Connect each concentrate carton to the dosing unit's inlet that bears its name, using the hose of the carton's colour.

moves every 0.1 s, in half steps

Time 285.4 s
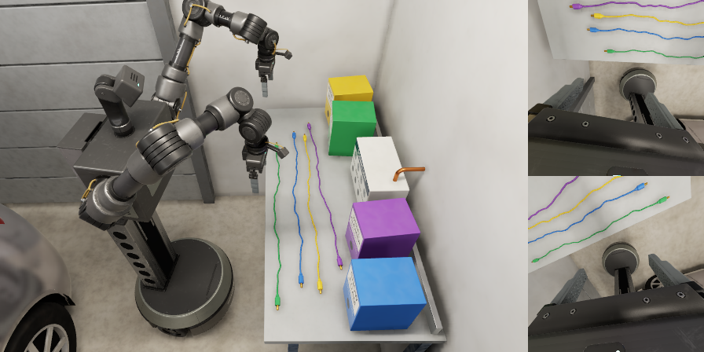C549 R490715438500600500480500402110e437645401 L498714562500600500481500402110e437640582

hold
R500496500 L500496500
R500488500e500488500 L500488500e500488500
R500476500e500476500 L500474500e500474500
R500462500e502462498 L498462498e500462502
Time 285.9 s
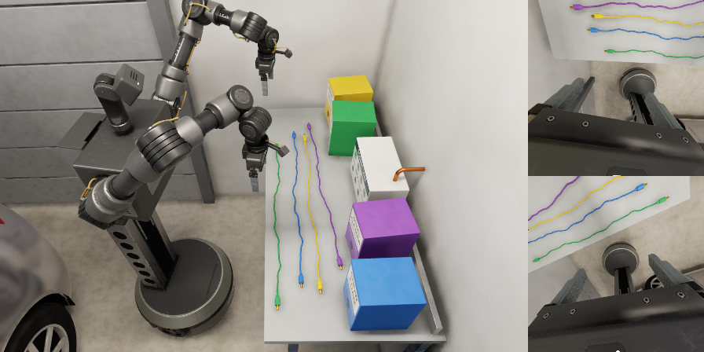C549 R490712438500600500480500402110e437643401 L498712562500600500481500402110e437638582

R498452498e500454500 L498452498e500454500
R498442498e497446505 L498442500e497446496
R500442500e497448505 L500442500e499446494
R500444500e497450505 L500444500e499448496
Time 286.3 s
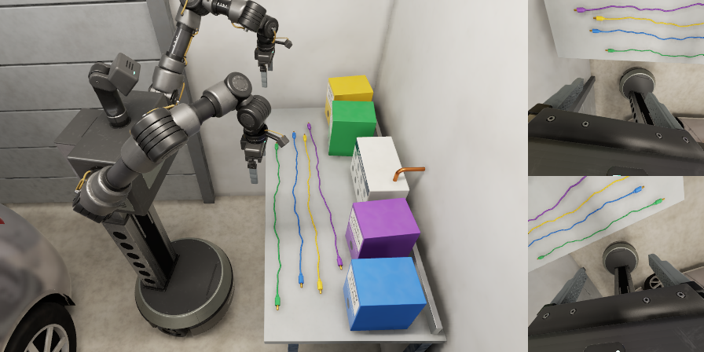C549 R490702438500600500480500402110e437633402 L498702562500600500481500402110e436628581

R500450500e498452502 L500450500e500452498
R500456500e500454498 L500456500e500454502
R500458500e502454498 L500456500e500456502
R500454500e500454498 L500454500e500454502
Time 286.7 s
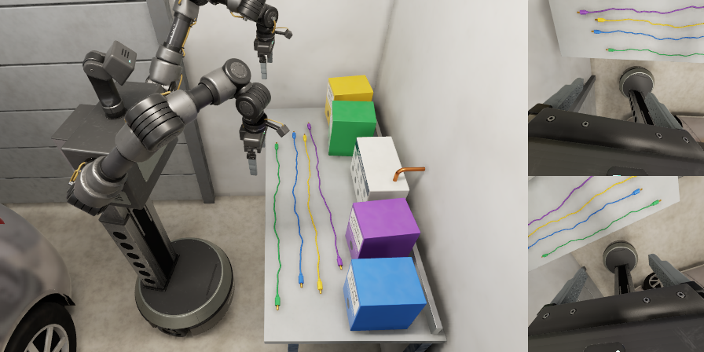C549 R490693438500600500480500402110e437624402 L498692562500600500481500402110e436619581

R500452498e500452500 L500452500e500452500
R498452500e500454500 L500454498e500452500
R498454500e500454498 L500454498e500454500
R500454500e500454500 L500452500e500454500
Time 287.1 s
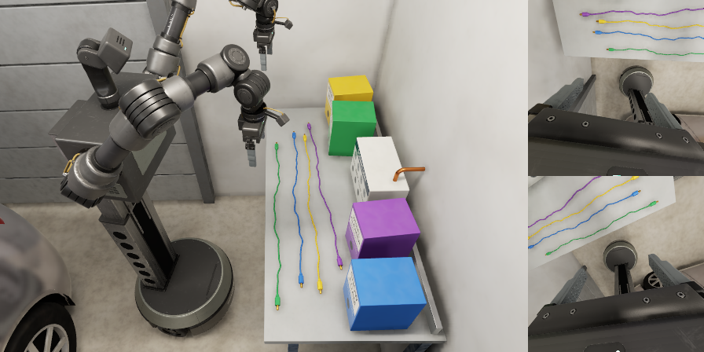C549 R490684438500600500480500402110e437615402 L498683562500600500481500402110e436610581

R500454498e500454500 L500452500e500454500
R500454500e500454500 L500456500e500456502
R500454500e500454500 L498456500e500454502
R500456500e502454498 L498456500e500454502
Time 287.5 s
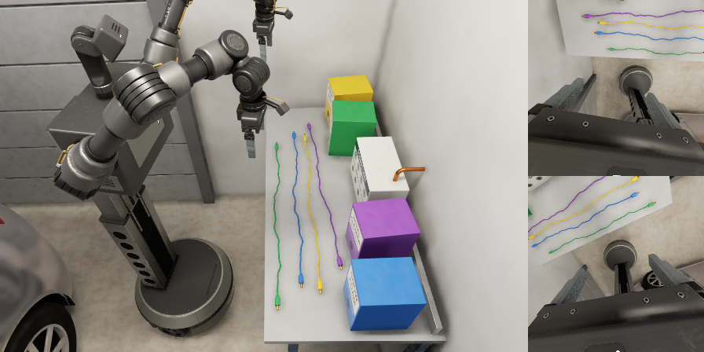C549 R490675438500600500480500402110e437606402 L498674562500600500481500402110e436601581

R500464500e505458493 L500462500e501456506
R500474500e505468493 L500474498e503468505
L500488498
hold
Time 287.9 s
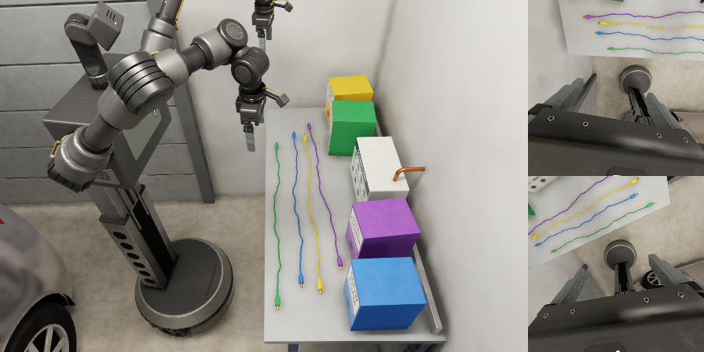C549 R490669438500600500480500402110e438599401 L498669562500600500481500402110e437594582

hold
hold
R498498498
hold
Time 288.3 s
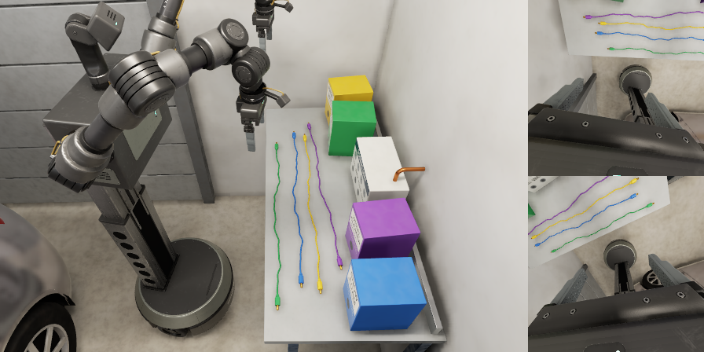C549 R490669438500600500480500402110e437599401 L498669562500600500481500402110e437595582

R495508495502498502460 L500504500498504498460
R488528490509492506460e506510462 L500518498491512498460
R482554481516484509460 L500534498485522497460
R478576472524476507460 L499548496479532496460
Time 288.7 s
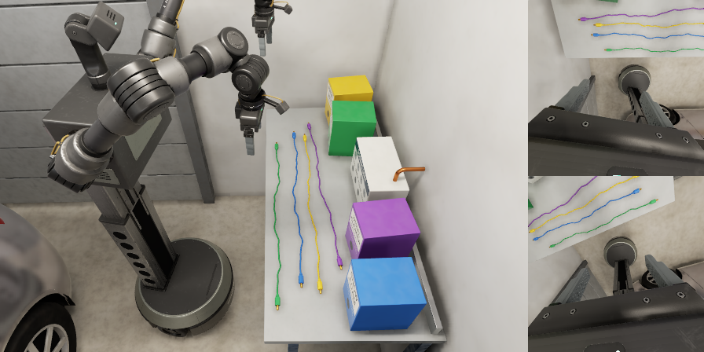C549 R488674436497600505485504401092e439602394 L498672562501600495473495404083e436597586

R477596466531472502460 L498556490474538493460
R480614461540472494463e510594341 L497566484469544488472
R482630463543474481500e498614331 L493572477466548483500
R488634472547482468500e482630334 L490576473462550475500
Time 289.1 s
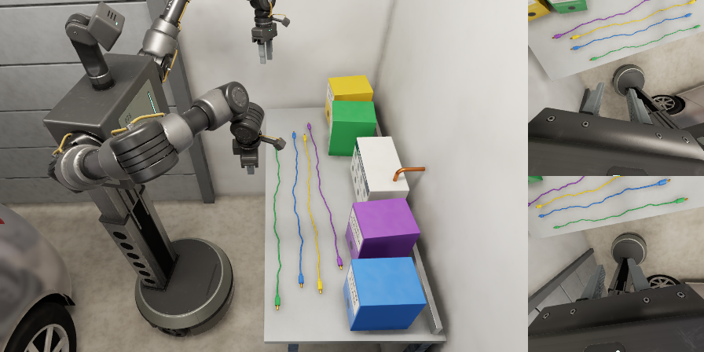C549 R485692430496597524502524403041e441619366 L497683560503598478450482415040e435610601

R491630486546492456500e469642347 L488576470463548471500
R494618501546504448500e459650368 L487576466463544467500
R497600513544516446500e454646393 L488570462466538464500
R497580515540528447500e452644416 L487566458468532462500
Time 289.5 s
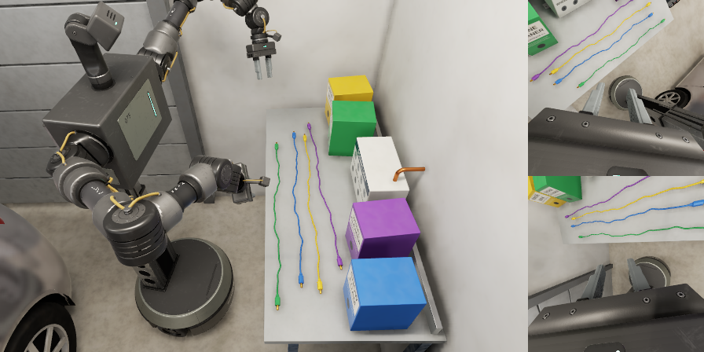C549 R483719429527580554518551416040e434646340 L495699553511586450421477443040e430632617

R494566511533538452500e457644439 L487562456472524461500
R491554506524546458500e465640460 L488556453475518460500
R489554496516550466500e472638481 L490556453478512462500
R487556486505552474500 L492552451480506463500
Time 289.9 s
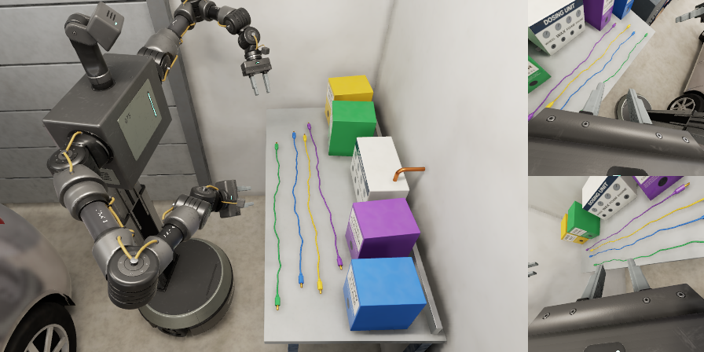C549 R481731430562558553511561421040e427673332 L493711544524571434409491458040e424657625

R483564479495550485500 L493560448483498465500
R479568480486544493500 L496566442485488464500e463640499
R480564482479534498500 L498576439488480470500e469634488
R481552488480522502500e446646536 L498578441489474478500e473634477
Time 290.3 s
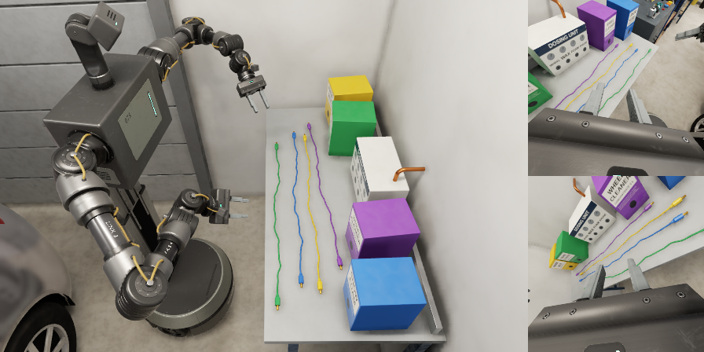C549 R478743427578556528491554417040e422700335 L492724533542556429412507453040e417684626

R486536493482514502500e425646542 L500578443493468487500
R491524496488508502500e415636542 L499582445497464496500
R495516497492504502500e413618544 L499582447501462504500
R501508496494502501500e416606548 L495584448500462512500
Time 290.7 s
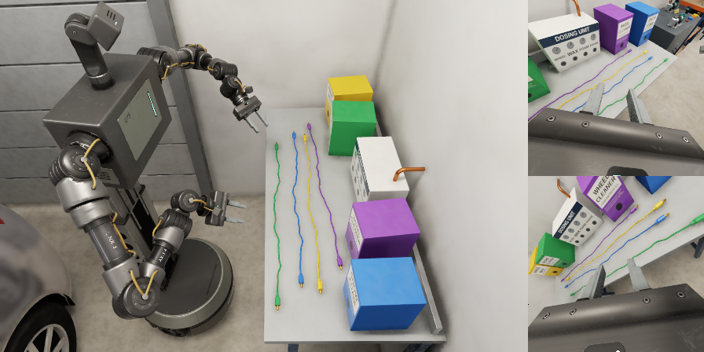C549 R475749426578560518484546413040e408725343 L491739522560551439425510435040e414711617

R502508498494502501500e412602561 L495586446502460518500
R502506498494502501500e411598575 L490586443502460522500
R501508494494502501500e415590585 L485584438505458524500
R498510492494502501500e429574590 L478578433505458525500
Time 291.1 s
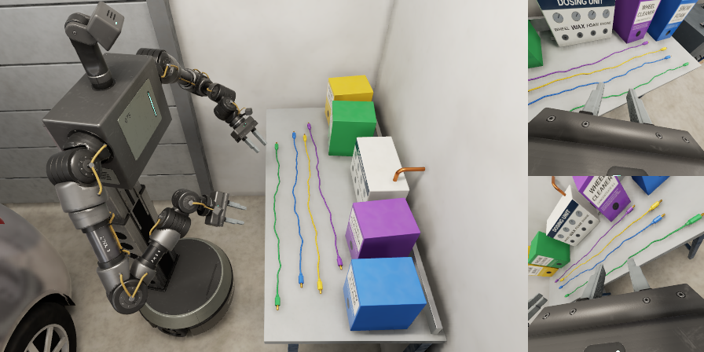C549 R475751426577562515483543411040e391744357 L490754513566559454441503419040e415734598

R494516491490504502500e454556585 L473572430506460527500
R492524489487504505500e493534565 L473560430507464525500e530562388
R485544485475504509500e514516546 L475548436508468521500e521550392
R474574481457500521500e514510538 L474538442508472519500
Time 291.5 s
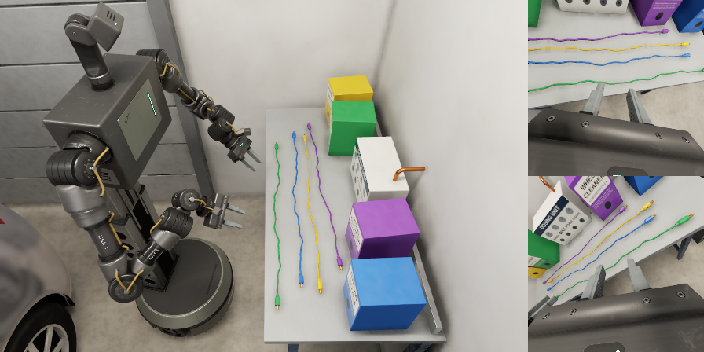C549 R473756424575566507479533408040e387752369 L484767497564573475466498406040e420749576

R465590479449496529500 L475528450507476515500
R463584479453492532500 L477518458506480511500
R472554483470492523500 L482510471504486507500
R484528491486494513500 L491504486
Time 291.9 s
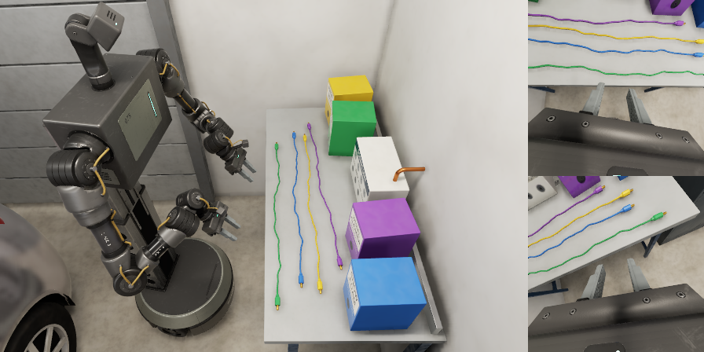C549 R467770420563577490479504402040e386754375 L480771490561578487479500402040e422754561

hold
hold
hold
hold
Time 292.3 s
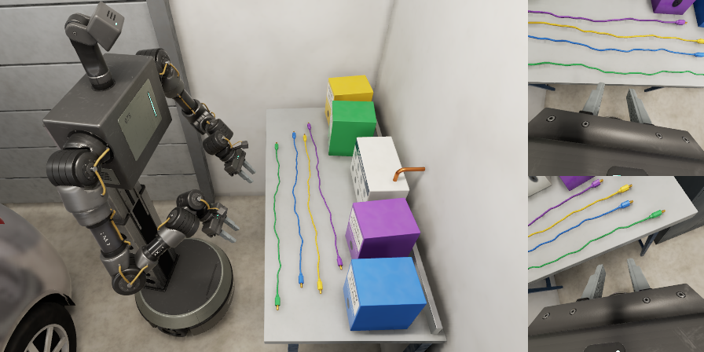C549 R466772420560579488481500402040e385755376 L480772489560579488480500402040e422754561

hold
B501500506
B503500518
B506500533
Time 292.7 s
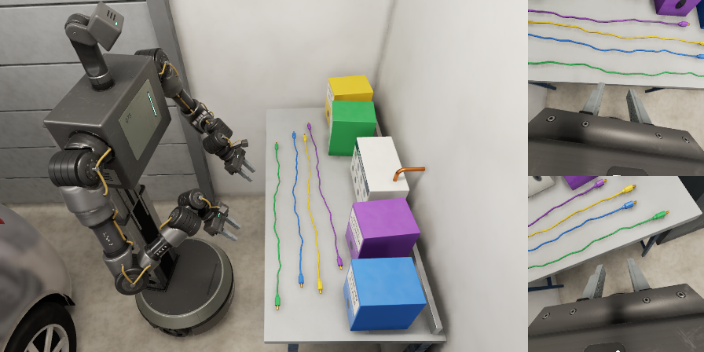C549 R468772422561579490484500401040e387755376 L480772492561579490483500401040e420754562

R503500504 B509500546
L503502504 B512501556
L501502504500498500500 B513501566
B514501572
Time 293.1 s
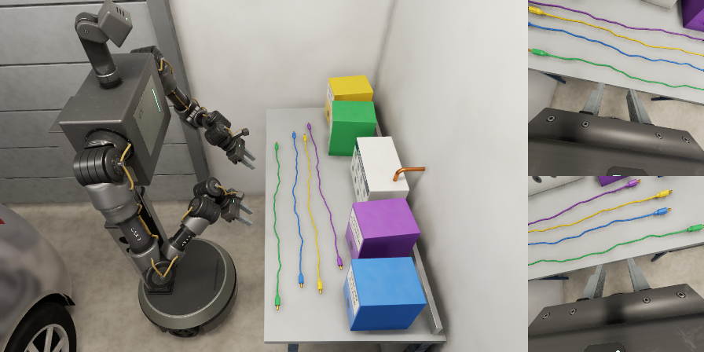C549 R479772438562579499498500400040e407755380 L481772508562579499498500400040e411754569

R498500502 B515501576
L498498500 B516501578
R500500502 B515501578
B514501574
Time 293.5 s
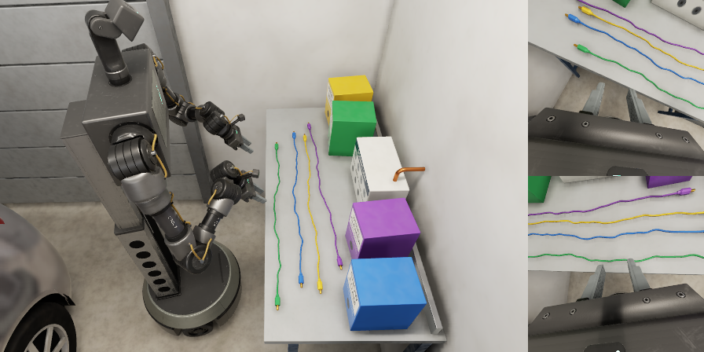C549 R491772463560579513520500402040e433755391 L477772532560579513521500402040e395754576

B513501567
B512501558
B510501548
R499500496 B507500535
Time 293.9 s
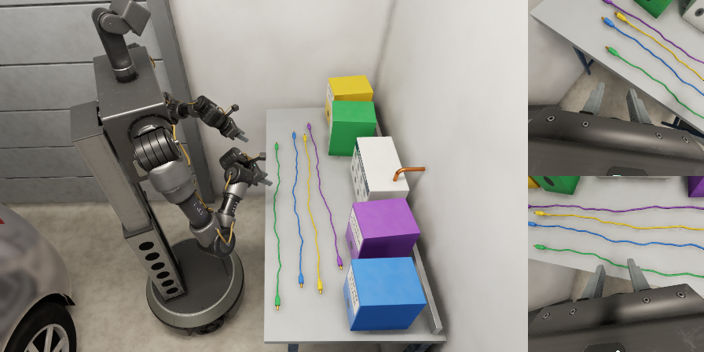C549 R496772487557579524538500408040e452755404 L469772551557579524539500408040e382754579

L502500498 B504500521
B503500506
R499498496 L501498496500502500500 B509500489
B521500471
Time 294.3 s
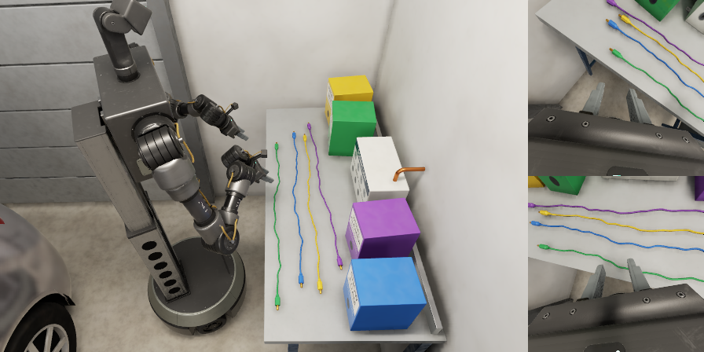C549 R498771487557579524539500408040e456755406 L471771552557578524538500408040e381754580

R506502499 L506502499 B535499454
R510506500 B546498440
L513506502 B552497431
B554497430
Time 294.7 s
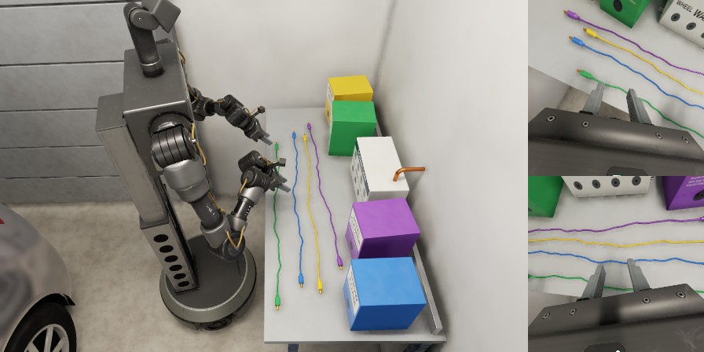C549 R517772474560579514522500403040e460754401 L502772543560579513522500402040e414754584

R497498496500502500500 L499498494 B552497432
B546497440
B536498452
B524499469
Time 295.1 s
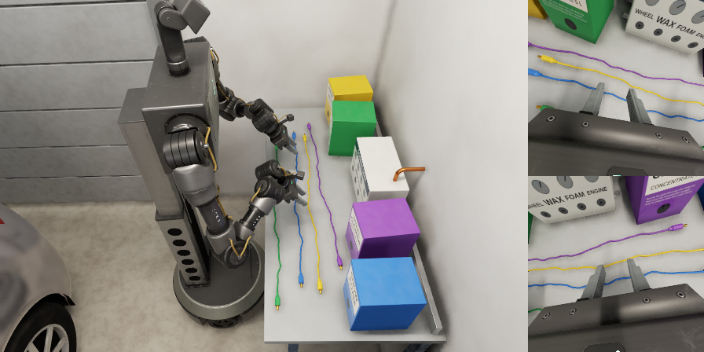C549 R531772459561579504507500400040e464755395 L526772529561579504507500400040e451754583

L495498503 B511499487
R493496504500498498500 L491496504
hold
hold
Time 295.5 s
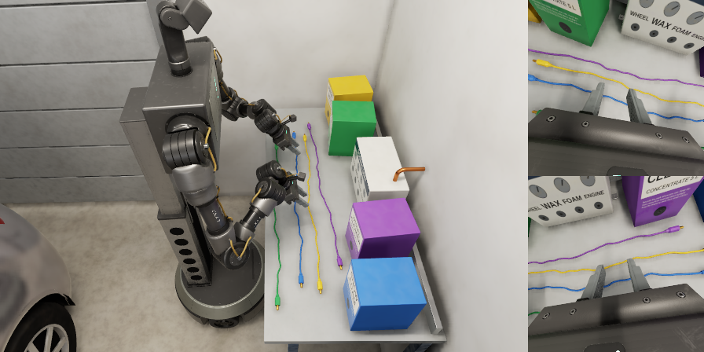C549 R532772457562579503505500400040e465754394 L529772527562579503505500400040e455754583

hold
hold
hold
hold
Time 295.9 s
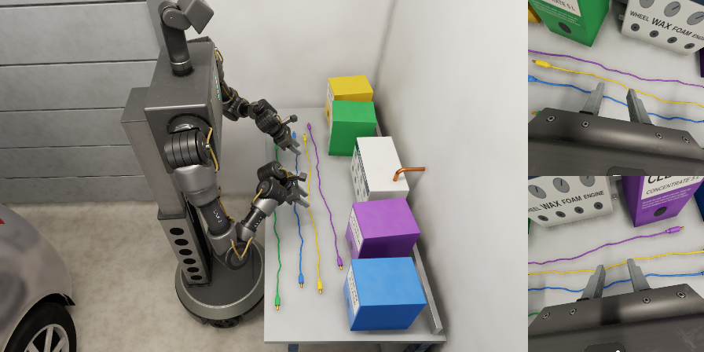C549 R533772457562579503505500400040e465754394 L530772527561579503505500400040e455754583

L496498501
hold
hold
R496506482500510502500 L497506507498492500500 B500500500
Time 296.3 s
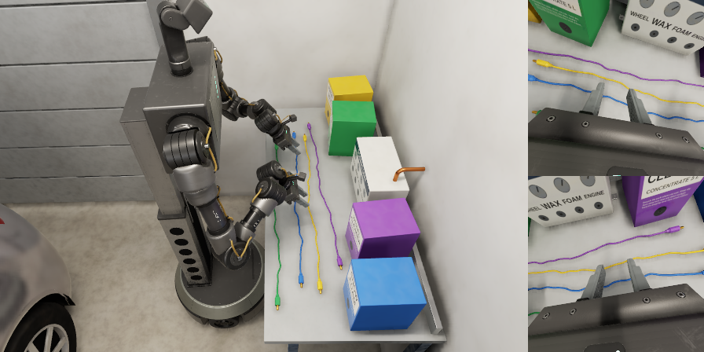C549 R532772457562579503505500400040e465754394 L529772527562579503505500400040e455754583

R488510464502520502500 L491510516494482501500
R480516441503534504500 L483516528491470504500
R475520426505542503500 L476520533489462504500
R472526412505552505500 L472526541487456505500
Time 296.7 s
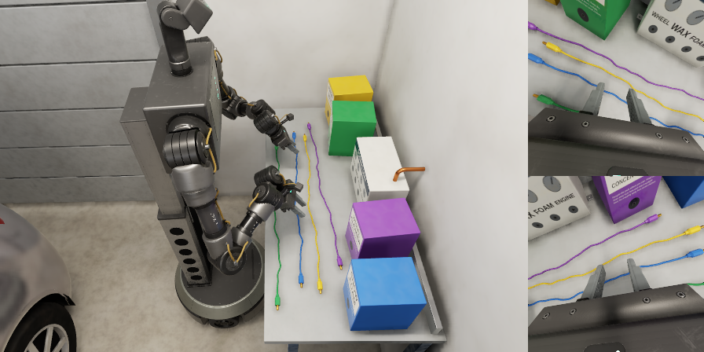C549 R528775445559580491481502402040e462753389 L526775533558581510526494404040e454754585

R468528404505556505500 L471528547487452505500
R467530401503558505500 L471530547485448507500
R465530399503558505500 L469530547483446508500
R463530401505558505500 L468528545483448506500
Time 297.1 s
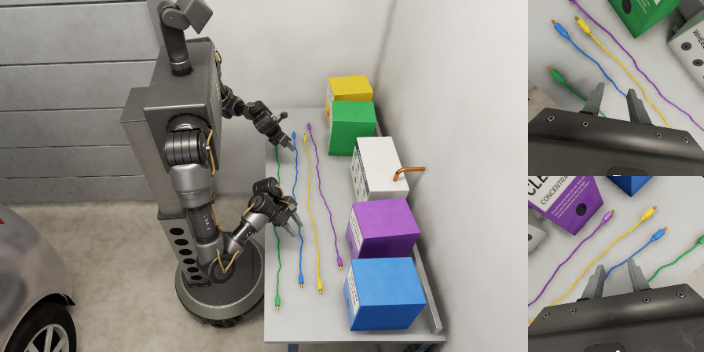C549 R522780428551582474450504414040e454751381 L521780541551584519554487417040e448754587

R463528401505560505500 L469530547485448505500
R463528401506558507500 L469530547485448505500
R464528403506558507500 L468530545485448507500
R462530404505558505500 L467528546485448507500
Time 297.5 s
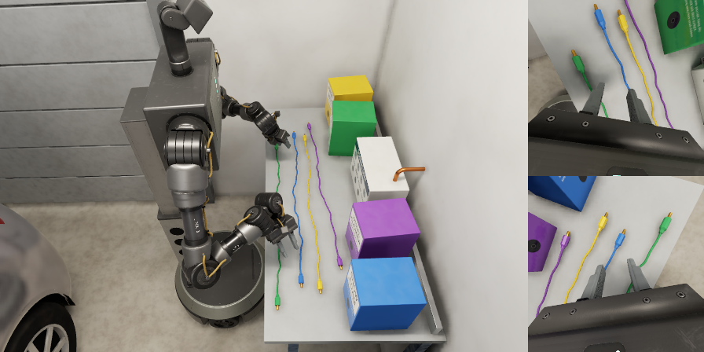C549 R514787407531586460417504444040e443750377 L514787551537589526582482446040e441754588

R460530404503558505500 L466528544485448505500
R460530404503558505500e448500505 L468530543485448505500
R461528408505558505500e452504514 L470530543485448505500
R465526419505552505500 L473526538487454505500
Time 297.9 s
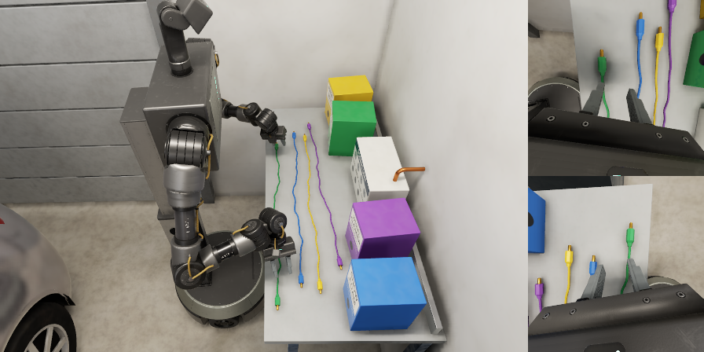C549 R506793389511588454402502480040e433749377 L508793559524593527596481479040e432755585

R471520430503544504500 L476520532491462504500
R479516447501534504500 L482516522493472504500
R486510462500524502500 L489512517495480503500
R492506481 L496506509
